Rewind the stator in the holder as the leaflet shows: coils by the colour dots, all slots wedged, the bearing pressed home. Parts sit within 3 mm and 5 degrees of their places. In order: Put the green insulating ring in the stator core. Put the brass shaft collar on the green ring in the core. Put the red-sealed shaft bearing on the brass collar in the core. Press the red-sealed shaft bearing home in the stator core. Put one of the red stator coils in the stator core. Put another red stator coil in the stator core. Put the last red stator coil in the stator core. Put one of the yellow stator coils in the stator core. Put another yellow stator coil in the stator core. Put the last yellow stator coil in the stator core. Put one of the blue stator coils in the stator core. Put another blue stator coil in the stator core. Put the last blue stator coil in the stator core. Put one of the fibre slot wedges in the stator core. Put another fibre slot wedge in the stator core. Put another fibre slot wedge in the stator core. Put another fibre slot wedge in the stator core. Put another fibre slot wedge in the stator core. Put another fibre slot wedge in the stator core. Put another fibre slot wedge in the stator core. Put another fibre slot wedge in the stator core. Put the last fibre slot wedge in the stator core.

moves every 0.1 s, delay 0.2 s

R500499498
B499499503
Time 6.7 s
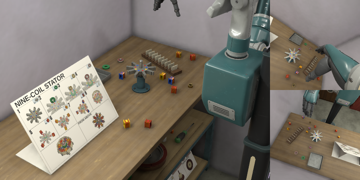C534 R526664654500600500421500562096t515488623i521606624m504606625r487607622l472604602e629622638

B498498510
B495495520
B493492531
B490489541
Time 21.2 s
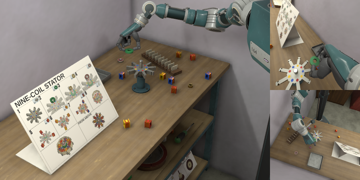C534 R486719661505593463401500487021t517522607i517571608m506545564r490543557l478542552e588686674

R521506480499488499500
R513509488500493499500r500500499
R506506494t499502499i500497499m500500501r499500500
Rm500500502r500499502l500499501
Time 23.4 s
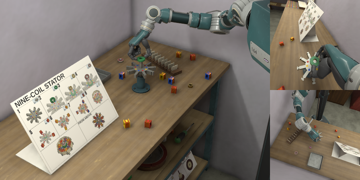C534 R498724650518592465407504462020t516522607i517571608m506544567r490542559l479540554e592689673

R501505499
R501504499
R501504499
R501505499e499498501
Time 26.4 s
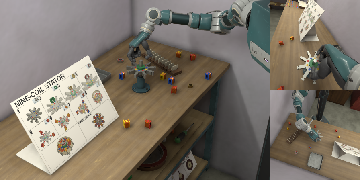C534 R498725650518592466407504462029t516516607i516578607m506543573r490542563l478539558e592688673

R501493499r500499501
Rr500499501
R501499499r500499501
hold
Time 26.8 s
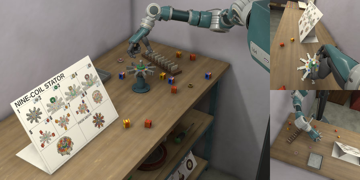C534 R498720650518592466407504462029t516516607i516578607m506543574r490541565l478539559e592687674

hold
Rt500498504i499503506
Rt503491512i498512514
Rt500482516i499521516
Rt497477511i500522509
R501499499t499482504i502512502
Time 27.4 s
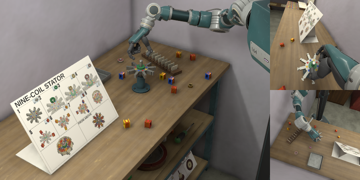C534 R498720650518592465407504462040t518510616i514587619m506543574r490540566l478539559e592687674

Rt500490500i501505499
Rt500496500
Ri500501500
R502498500t499506501i500492502
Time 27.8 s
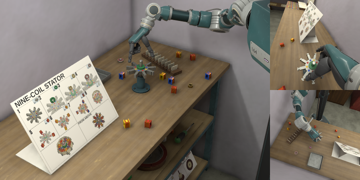C534 R498720650518592465407504462071t516488623i515605624m506543574r490540566l478539559e592687674

R508493502501500500500t500512501i500486502
R516487505502500501500t500514501i500484501
R528484511504500502500i500488500
R539485516505500503500i500489500
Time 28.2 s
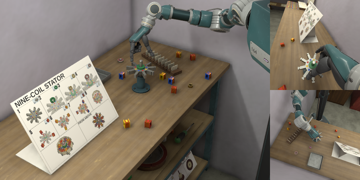C534 R500718651518592466407504462058t515495624i515594626m506543574r490540566l478539559e593687674

R547488519506499503500i500488500
R550492518507499503500t500502498i500488500
R550501514507499503500t500508500i500495500
R549512508507500503500t500511500i500495500
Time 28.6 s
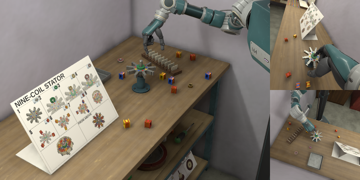C534 R516713658513595473407503462042t515504625i515579626m506543574r490540566l478539559e606689673

R546523500506500503500t500511500
R541531494507499503500t500510500e546509473
R536537490507499503500t500501499i500496499
R533540488507500503500t500499500i499500500
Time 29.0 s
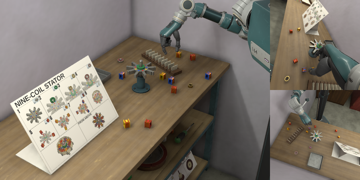C534 R535719661509598483407502463027t515516625i515573626m506543574r490540566l478539559e626694664

R532540487506500503500t500499500
R532540487506500503500t500506500i500496500m500500499r500500499
R530539488506499503500t500502500i501500500m500500501r500500501
R527537489506500503500t500502500i500499500m500500501r500500501
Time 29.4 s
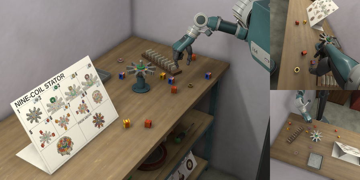C534 R549736657504600493407501462026t515517624i515572626m506543574r490540566l478539559e644697650

R518531492505500502500t500501500i500502500m500500501
R510524495
R503514498
R501505499
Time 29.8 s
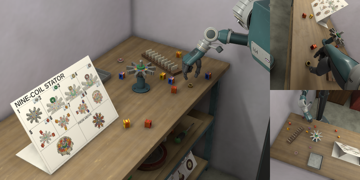C534 R559750653501600500408501462022t515520624i515572625m506543574r490540567l478539559e655699635

hold
hold
hold
hold
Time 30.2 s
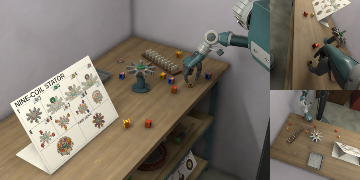C534 R560752653501600500408501462022t515521624i515572625m506543574r490540567l478539559e655699633

R498500499
hold
R498501499
hold
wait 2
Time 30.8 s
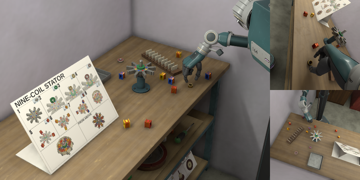C534 R559752653501600500408501462022t515521624i515572625m506543574r490540567l478539559e655699634

R500508498
R500515498t500503500i500497500
R500517498501500500500t500505500i500495500
R500514499t500505500
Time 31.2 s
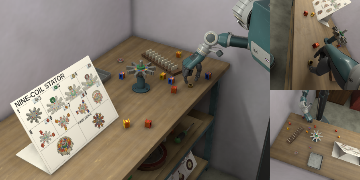C534 R559755653501600500408501462022t515521624i515572625m506543574r490540567l478539559e655700633

R500509499t500504500i500495500
Rt500504500i500495500
Rt500504500i500495500
Rt499504500i500495500
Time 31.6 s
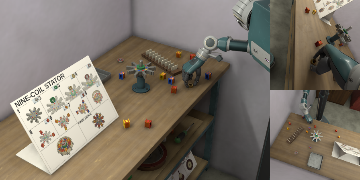C534 R560760653501600501408501462013t516526624i516566626m506543574r490540567l478539559e654701632

Rt500501499i500498499r500500499
Rt500505498i500494498m500500498r500500498l501500499
Rt501508497i501492497m500500497r500500497l501500497
Rt501509498m500500497r500500497
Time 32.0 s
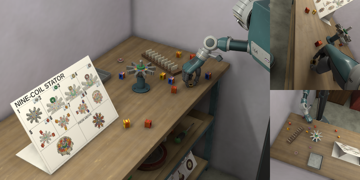C534 R560760653501600501408501462010t515528624i515563626m506543574r490540566l478539559e654701632

R499498499i501492498m500500497r500500497l501500497
R497491499m500500497r500500497
R493482500m500500497r500500497l500500498
R483474502m500500497r500500497l500500498e489502514
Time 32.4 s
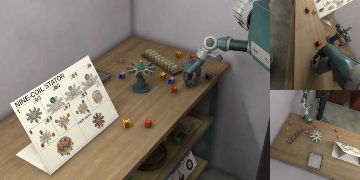C534 R559759653501600501408501462009t515529624i515562625m506544571r490540562l479539556e654701632

R473470503t501509498m500500497r500500497l500500498
R464467504i502491497m500500497l500501498
R461466505m500500497r500501498
R460465506500500501500m500500497l500501499
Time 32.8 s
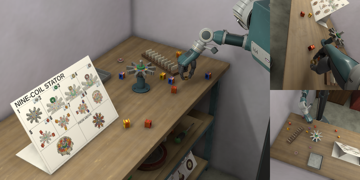C534 R553750654501600501408501462009t515529624i515562625m506544567r491540559l479540553e650702637

R460465506t501510498m500501498l500501499
R460465505m500501498r499501499
R459465505i501491497l500501499
R459467504t501510497i501490497r499501499
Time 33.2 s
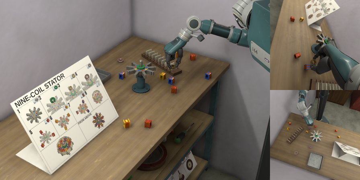C534 R535734658500600501407500462009t515529624i516562625m507544563r491541557l478541552e636702651

R458469501r500501499
R456474494r500502499
R455479487501500501500
R458488480
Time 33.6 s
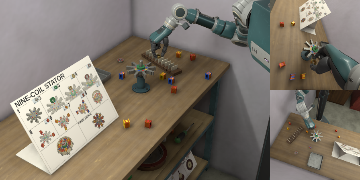C534 R517720659500600501407500462009t515529624i516562625m507545563r490542556l478542551e617699663

R464497477
R475505481
R487509488
R496507495
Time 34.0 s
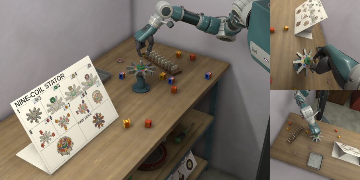C534 R501717653500600502407500462009t515529624i516562625m507545563r490543556l478542551e600695668

R500502498
hold
hold
hold
hold
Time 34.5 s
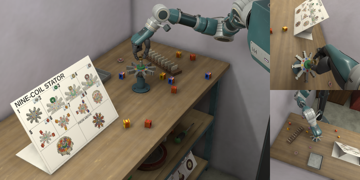C534 R498719650499600502407500462009t515529624i516562625m507545563r490543556l478542551e597695668

R503499499
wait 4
R501501499
R501503499500501500500
R501504499
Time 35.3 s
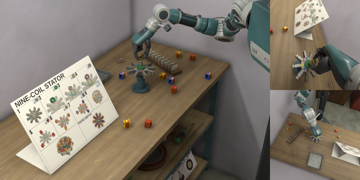C534 R498719650499600501407500462009t515529624i516562625m507545563r490543556l478542551e597695668

R501505500
R501505500
R501505499
R501505499
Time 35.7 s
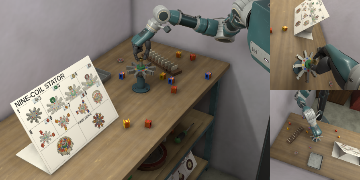C534 R498721650499600501407500463009t515529624i516562625m507545563r490543556l478542551e598696667

R501505499
R501505499
R501505499
R501505499
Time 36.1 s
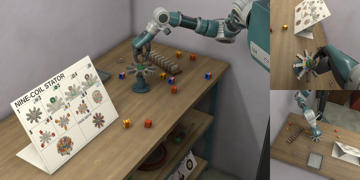C534 R498723650499600501407500463009t515529624i516562625m507545563r490543556l478542551e598697667

R501505499
R501505499
R501505499
R501505499
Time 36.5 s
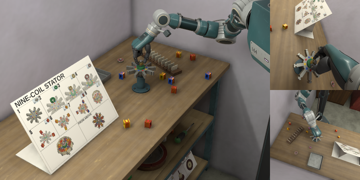C534 R498726650499600501407500463009t515529624i516562625m507545563r490543556l478542551e599698666

R501505499
hold
Rt502510497
hold
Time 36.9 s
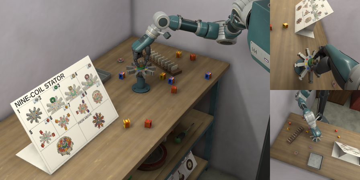C534 R498728650499600501407500463009t515529624i516562625m507545563r490543556l478542551e599698666

hold
Rt501505499i501495499
R501498499t499500500i500499500
Rt500499500i500501500
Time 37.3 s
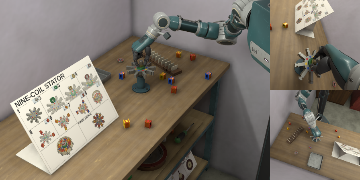C534 R498728650499600501407500463009t516529624i516562625m507545563r490543556l478542551e599698666

R501497499t500498500i500501500
R501493499t500498500i500502500
R501487499t500498500i500503500
R501484499t500498500i500504500m500499502r500499502l500499501
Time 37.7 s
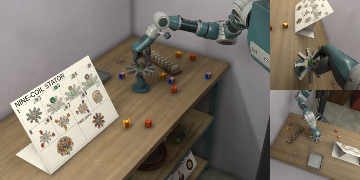C534 R498728650499600501407500463012t516527624i516564625m507545563r490543556l478542551e599698666

R500484500t500498500m500499506r500498503l500498504
R495487508500504500500t500493500i500508500r500498506l501497504
R488491518500508500500t499491500i499510500m500500506r500499504l501499505
R480495531500513500500m500500506
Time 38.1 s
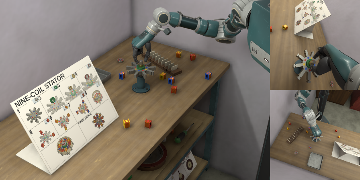C534 R498722650499600501407500463015t515525624i516568625m507544565r490542558l478541552e598697667

R474498539500516500500t500496500r500500502l500500503
R471499544500518500500m500500503r500500502
R471499545500519500500r500500502l500500502
R471500546501520500500r500500502
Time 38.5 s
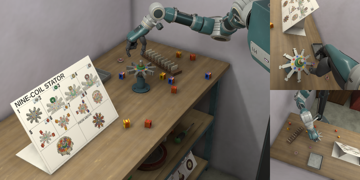C534 R490720662500600501402500479028t515517624i515577625m507544573r490541562l479539557e592694669

R472502547501520500500
R475507547501519501500r500500502
R479514547501519501500r500499501
R486523545501519500500r500499501
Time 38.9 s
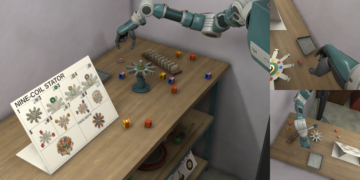C534 R478721681501600500400501507029t515516624i515578625m507544574r490541565l478539559e582690670

R492531542500519500500
R497537539500519501500
R501541536501520501500
R503541532501519500500
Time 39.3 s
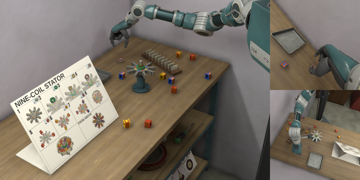C534 R471729700501600500406501533029t515516624i515578625m507544574r490540566l478539559e573688668

R503539528501517500500
R503532519501512500500
R503526509501506500500
R502514503
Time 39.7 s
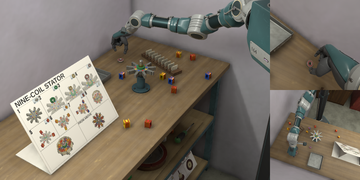C534 R471746715501600499418501557029t515516624i515578625m507544574r490540566l478539559e565689663

R502504500
hold
hold
hold
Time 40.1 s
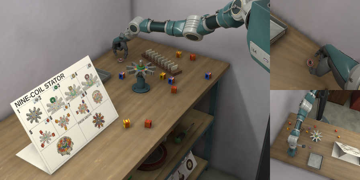C534 R472753718501600499421501561029t515516624i515578625m507544574r490540566l478539559e561689661

hold
R502498498500501500500
hold
hold
hold
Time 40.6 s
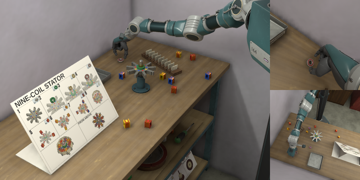C534 R472753717501600500421501562029t515516624i515578625m507544574r490540566l478539559e561689661

R502506497
R502513497t500502500i500497500
R502515497t500505500i500495500
R502511498i500495500
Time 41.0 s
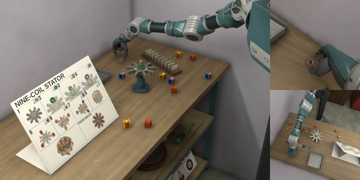C534 R472754717501600500421501562029t515516624i515578625m507544574r490540566l478539559e561689660

R502505498t500504500i500495500
R503501498t500503500i500495500
Rt500503500i500495500
Rt500503500i500495500
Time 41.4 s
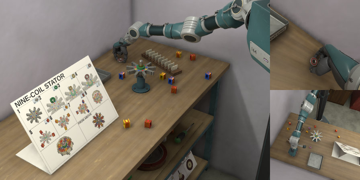C534 R472760717501600499421502562021t515521624i515572625m507544574r490540566l478539559e558690658

Rt500499500i500499500
Rt500503500i501495499r500500499
Rt500508499i501491498m500500497r500500497l501500498
Rt501512498i502489497
R502497498m500500497r500500497l501501497
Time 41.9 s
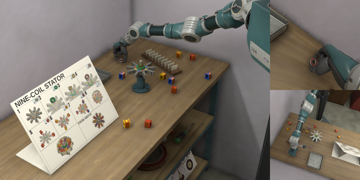C534 R472760717501600500421501562019t515522624i515569626m507544574r490540566l478539559e558690658

R503489496t501512497i501488497m500500497r500500497
R504480492m500500497r500500497l500500498
R509472482m500500497r500500497l500500498
R513469472m500500497r500500497l500500498
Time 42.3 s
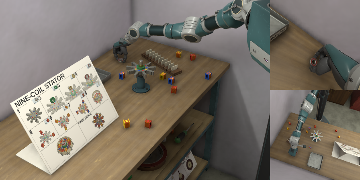C534 R472759716501600500421501562017t515523624i516568625m507544570r490540562l479540556e559690659

R517467463
R518467459m500500497r500501498l500501498
R518468457
R518470456
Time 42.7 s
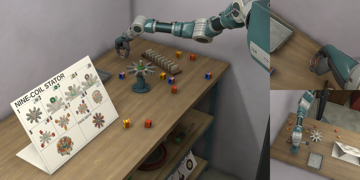C534 R476746707501600500422500562017t515524624i515568625m507544566r490540559l479540554e574694664

R519473454m500501498r500501499l500501498
R520474453
R520476453
R520477453r499501499
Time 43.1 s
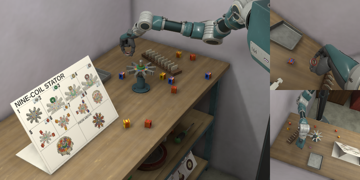C534 R483734689501600501422500562017t515524624i515568625m507544564r490541557l478541552e585697665

R520479452
R520479452
R519481454500500499500e500502498
R517483458
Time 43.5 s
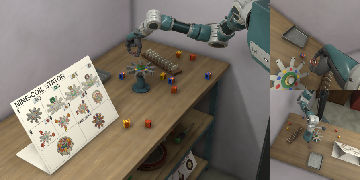C534 R491724670500600501422500562018t515524624i515568625m507545563r490542556l478542551e590701663

R513491469
R509499480
R504503490
R502501496
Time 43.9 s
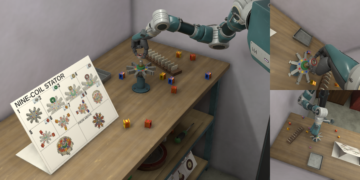C534 R497718653501600501422500562018t515524624i515568625m507545563r490542556l478542551e590702661

hold
R501499499
hold
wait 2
R500500500
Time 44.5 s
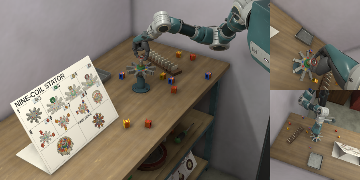C534 R498719651501600501422501562018t515524624i515568625m507545563r490542556l478542551e590703661

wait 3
R501500499
R500501498
R500503498501500500500
R500504498
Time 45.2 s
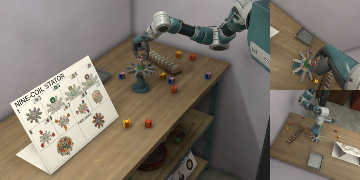C534 R498719651501600501422500562018t515524624i515568625m507545563r490542556l478542551e590703661

R501505499
R502505499
R502505500
R501505500
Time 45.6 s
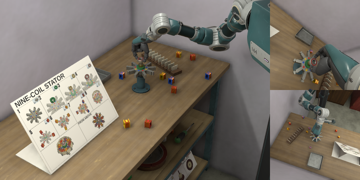C534 R497721651501600502422500562018t515524624i515568625m507545563r490542556l478542551e590703660

R501505499
R501505499
R501504499
hold
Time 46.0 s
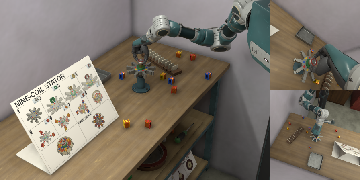C534 R497724651501600502422500562018t515524624i515568625m507545563r490542556l478542551e591704660

Rt499512498r500501500
hold
hold
Rt500506499i501494499
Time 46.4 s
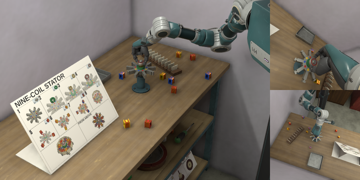C534 R497725651501600502422500562018t515524624i515568625m507545563r490542556l478542551e591704659

Rt501501500i500499500
R501498499t501499500i500501500
R501497499t501498500i500501500
R502495499t500498500i500502500
